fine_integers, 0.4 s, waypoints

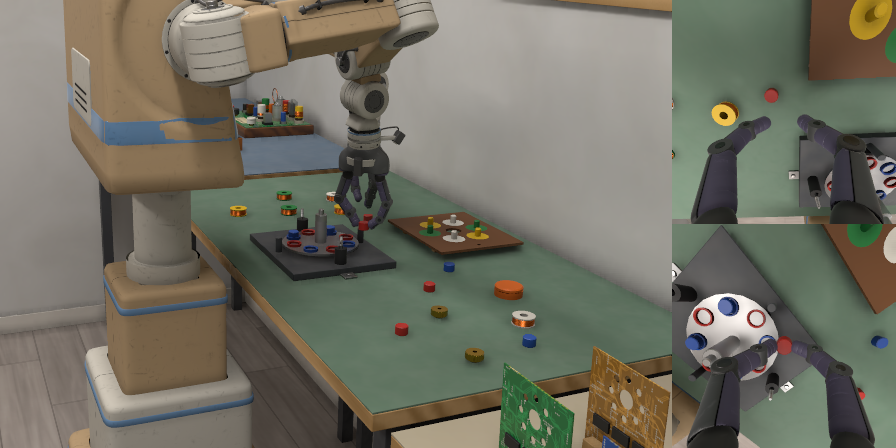R 369 -39 72, 9 10 -99, 74 -67 0, 14, tips 0 -15 145, 0 16 146. L 457 150 58, 1 0 -100, 0 -100 0, 31, tips 0 24 146, 0 -23 146. Base. Camera -310 -1436 543, 39 87 -30, 92 -40 3
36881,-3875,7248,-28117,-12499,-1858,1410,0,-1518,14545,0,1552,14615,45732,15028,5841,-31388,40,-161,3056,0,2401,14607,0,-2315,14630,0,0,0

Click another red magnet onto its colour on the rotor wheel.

35920,-1008,7073,-27830,-12939,-1851,34,0,-329,14049,0,-284,13883,47940,16837,4894,-31386,62,-48,3077,0,2350,14605,0,-2307,14626,1,5,1
